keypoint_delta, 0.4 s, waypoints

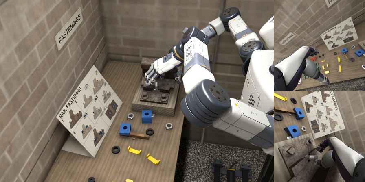R 50 1045 1268, -7 95 31, -97 0 -24, 30, tips 15 24 124, 24 69 126, 6 70 125, -10 40 66, -21 39 59. L 64 719 862, 0 100 0, 100 0 -6, 96, tips 15 12 123, 21 -106 124, 4 -106 125, -13 -107 122, -28 -104 102. Base. Camera 1223, -4 66 75, 100 6 0

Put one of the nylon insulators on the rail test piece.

R461494400517496506506495522t500500500i500501500m500500500r500500499l499500499 L500500500 B500500500
